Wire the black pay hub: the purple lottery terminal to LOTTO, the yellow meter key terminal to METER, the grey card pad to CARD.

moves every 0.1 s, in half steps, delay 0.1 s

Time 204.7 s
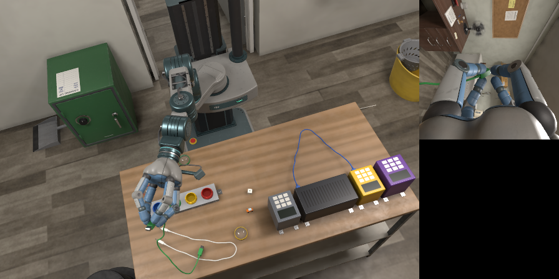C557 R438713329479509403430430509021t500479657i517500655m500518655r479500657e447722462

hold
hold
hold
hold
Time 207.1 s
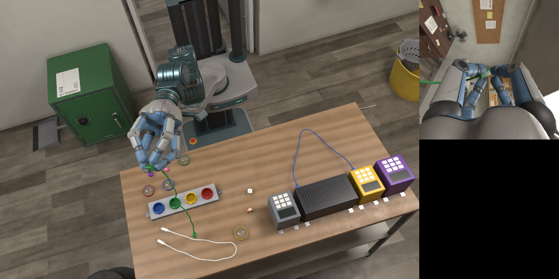C557 R447671348487496401430430512020t500479657i516500655m500517655r479500657e451718467

R533502541500490500500t500502499i501500500m500501500r504500498
R535500548500488500500i502500501m500502501r503500499
R543500555500484500500i501500500m500501500r504500498
R553500568500482500500t500503499i499500500m500499500r506500498
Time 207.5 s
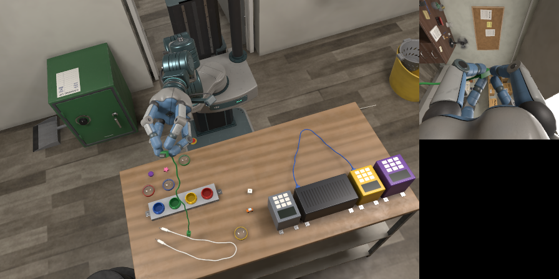C557 R455671358495495400430429507020t500478657i516500655m500517655r479500657e447715479

R558500576502480501500t500504499i498500499m500498499r507500497
R561500580502480501500i497500499m500497499r508500497
R561500580500480500500t500505497i496500498m500496498r508500496
R563500580500478500500t500506497r509500496
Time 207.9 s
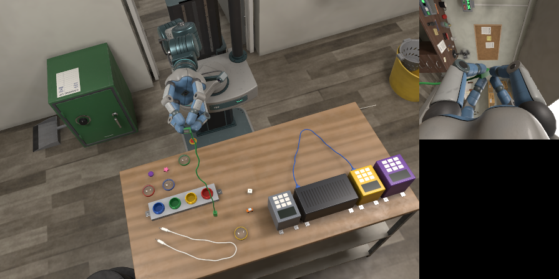C557 R467671374509495401429429497017t500479657i514500654m500515654r480500656e442713494

R563500580500478500500
R563500580502478501500t500505498
R561500575502480501500
R551500563500484500500e473510509
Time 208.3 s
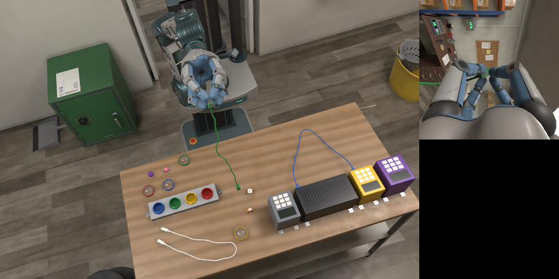C557 R481672391524495403431429487015t500479656i512500653m500513653r480500656e436714504

R539500548500488500500
R532500540502490501500
R532500538502490501500
R534500539500490500500
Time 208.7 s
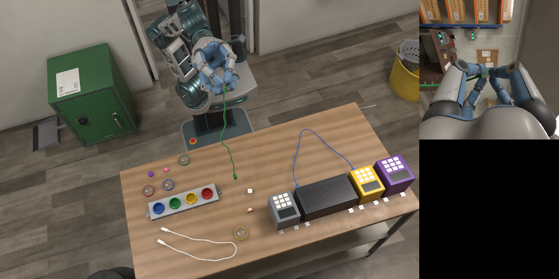C557 R489672401533495406432429481015t500479656i512500653m500513653r480500656e432717505

R530498539500490500500
R526498534500492500500
R519506522500494500500
R511538511504496501500t500504499i501500501m500501501r507500497e479516488
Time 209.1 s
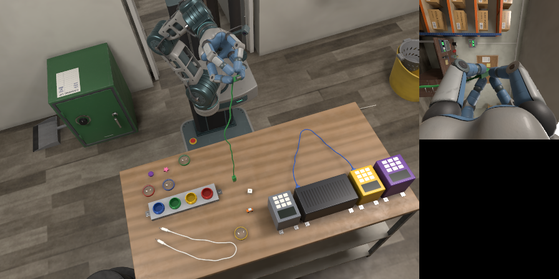C557 R495672409539494408434429476015t500479656i512500653m500513653r480500656e431720500

R503572503506498502500t500502500i504500502m500504502r503500499
R504594501507498503500t500501500i505500502m500505502r502500499
R515604506509498504500
R534600513511498504500t500503498i501500500m500501500r504499498
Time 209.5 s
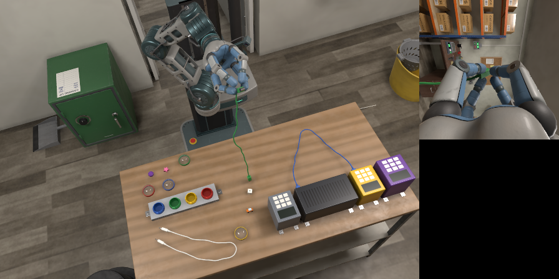C557 R497687410541498409435429473020t500478657i515500655m500517655r479500657e425725499

R552592516511498504500t500504498i499500499m500499499r506499497
R569580522511498504500i497500499m500497499r507499497
R575570527510500506500t500504499i497500499m500497499r508499497e562522494
R581566529510500506500t500505498i496500499m500496499e562508494
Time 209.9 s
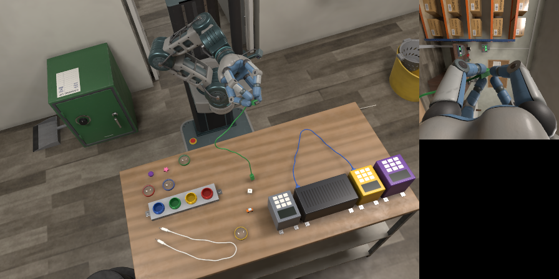C557 R508706414542505410438429467018t500479657i514500654m500516654r479500656e428734494

R583562528511498504500t500506498i497500499m500497499r508499497e556494494
R570554525509498504500t500505498i499500500m500499500r507499497e546488503
R556542522507500503500t500504499i502500501m500502501r506499498e537488516
R534526513t500501500i505500502m500505502r503499499e523492518
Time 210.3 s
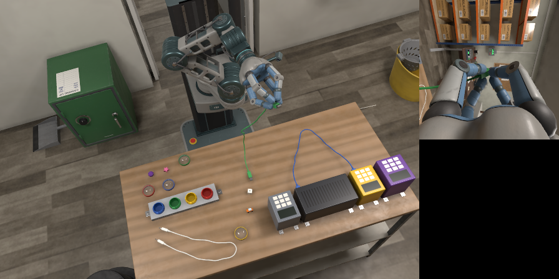C557 R524718420543513410440430462015t500479657i512500654m500514654r480500656e439734494

Rr503499499
Rt500502499r503499498
Rr503499499
hold
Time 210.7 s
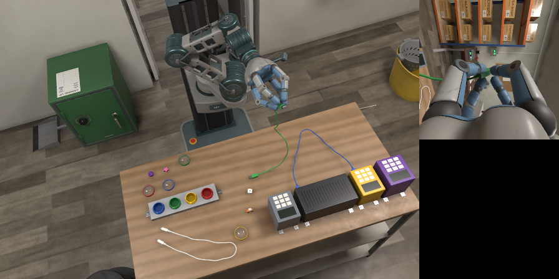C557 R526721421542514410440430461020t500478657i516500655m500518655r479500657e442733496

hold
Rr504499498
hold
hold
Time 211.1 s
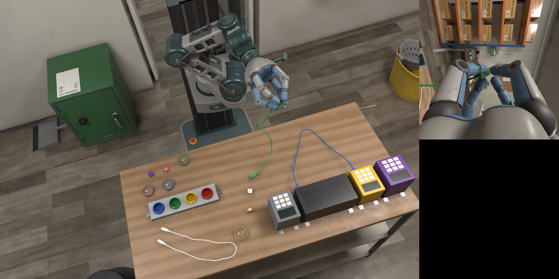C557 R526720421542514410440430461021t500478657i516500655m500518655r479500657e442733496

Rr503499498
Rr503499499
hold
hold
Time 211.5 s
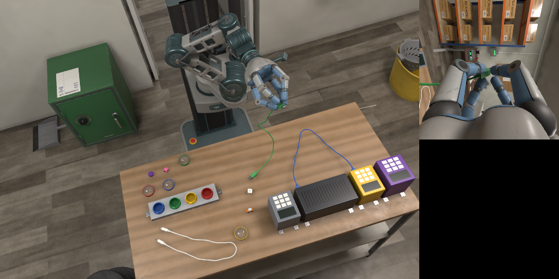C557 R526720421542514410440430461021t500478657i516500655m500518655r479500657e442733496

hold
hold
hold
hold
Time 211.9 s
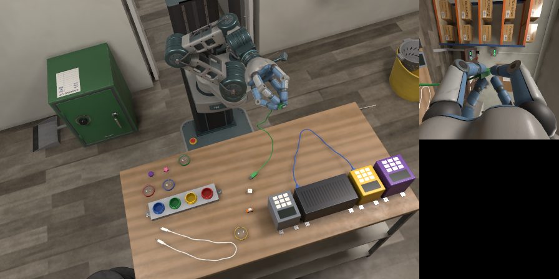C557 R526720421542514410440430461021t500478657i516500655m500518655r478500657e442733496

hold
hold
R520520508502496501500r503499498
R544540515505492504500r503499498
R563556520509490506500r503499499
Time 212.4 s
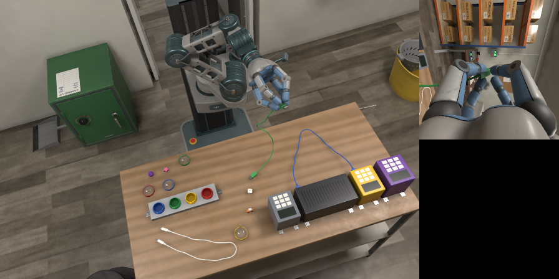C557 R529723422544515411441430459021t500478657i516500655m500518655r478500657e442733496

R570566523510488506500r503499499
R576570525512484507500r503499499
R577572524514484508500r504499499
R576572521514484508500t500503499i499500500m500499500r505499498
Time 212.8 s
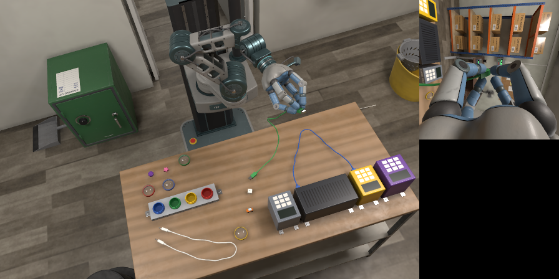C557 R544737427551523417449431449021t500478657i517500655m500518655r478500657e447728494

R576572519513482510500t500504498i497500499m500497499r507499497
R574572514513480510500t500505498i496500498m500496498r507499497
R576574508513480510500i496500498m500496498r508499497
R578574505513480510500t500505497i497500498m500496498r509499496
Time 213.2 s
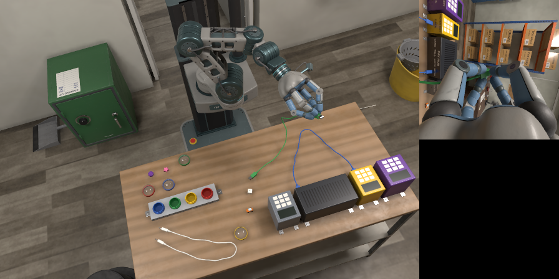C557 R561753430559535427460433437017t500479657i514500654m500515654r479500656e456720495

R577572500513480511500m500498499r509499496
R577572496513480511500r508498496
R576572491511480511500r508498497
R578572487511480511500t500505499r508498497
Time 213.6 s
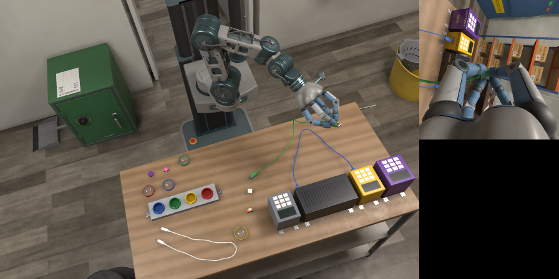C557 R577769431564546439475437426015t500479656i512500653m500513653r480500656e471714494

R575572484510482513500r508498497
R575570478508482512500t500505498r508498496
R576570476508482512500r508498496
R577570474509482510500r508498496
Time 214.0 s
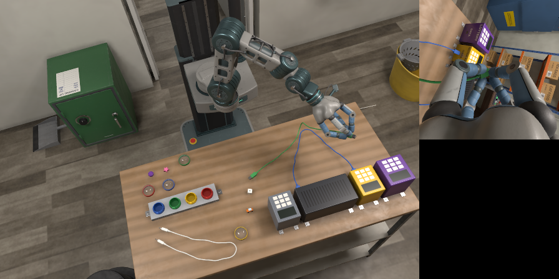C557 R593785428567556451490441420015t500479657i512500653m500513653r480500656e490714488

R576570472507484509500r508498496
R571566472505486508500r508498496
R563558475503488508500r508498497
R553546480r508498497
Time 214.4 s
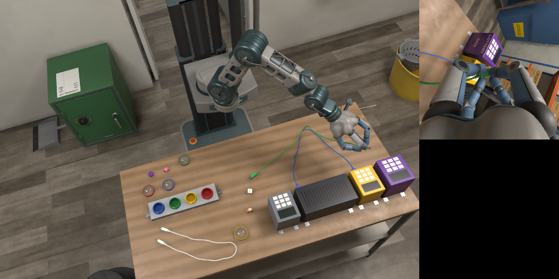C557 R608800423567564461503446416015t500479656i512500653m500513653r480500656e508720478

R540536486r508498497
R523518492r508498496
Rt500504499i501500501m500501501r507498497
R501496498t500502500i504500502m500504502r503498499
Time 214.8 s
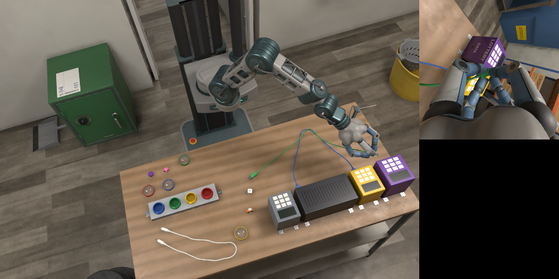C557 R615806420567564462505446416015t500479656i512500653m500513653r480500656e518726474

Ri505500502m500505502r501498499
Rr502498499
Rr502498499
Rr503498499
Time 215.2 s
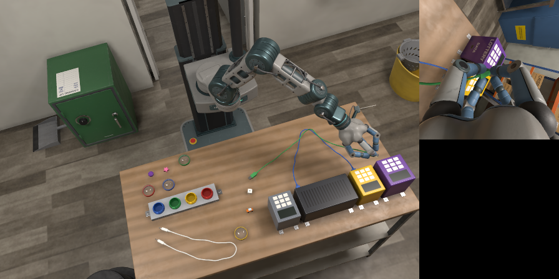C557 R615806420567564462505446416020t500479657i516500655m500518655r478500657e518726474

R500498500r503498499
Rr503498499
Rr503498499
Rr503498499
Rr503498499
Rr503498499
R508504495r503498498
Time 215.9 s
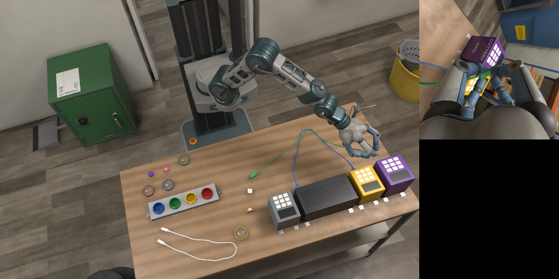C557 R615806420567564462505446416020t500479657i517500655m500518655r478500657e518726474

R523512485r503498498
R533520481502498501500r503498499
R534520479r503498499
R531516482500500500500r503499499
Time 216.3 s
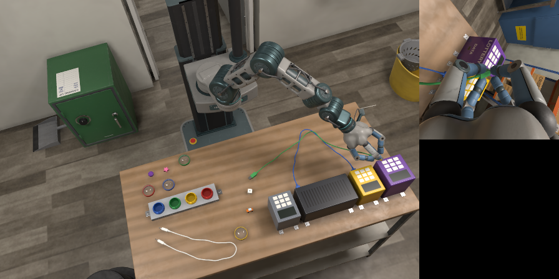C557 R621809417567565463506446416020t500479657i517500655m500518655r478500657e522729472

R525512486r503499499
R516512491r503499499
R507512494r503499499
R501512498r503499499
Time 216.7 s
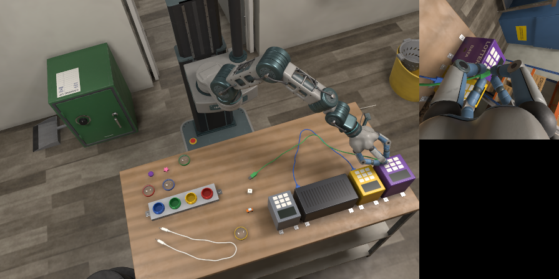C557 R625812415567565463505446416020t500479657i517500655m500518655r478500657e527734470

Rr504499499
Rt500502499i499500500r504499499
Rt500503498m500498499r505498498
Ri497500499r506498497
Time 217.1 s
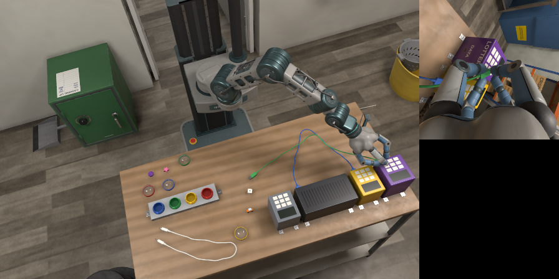C557 R625812414567564463505446416020t500479657i516500655m500518655r479500657e527734469

Rt500504498i497500499m500497499r507498497
R500504500r506498497
R500506500t500503499i499500500m500499500r506498498
R500510500i501500500r505498498
R500512500t500502499m500501500r504498498
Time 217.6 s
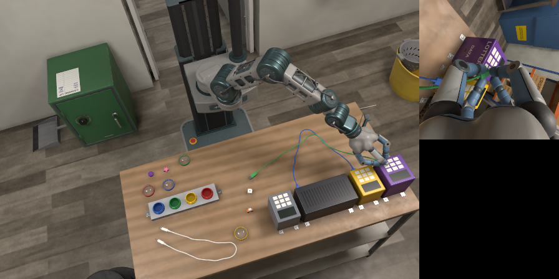C557 R625813415567564463505446416017t500480656i514500654m500515654r479500656e527734469

Rm500501501r504498499
Ri501500501m500502501r503499499
Rr503499500
Rr503499499
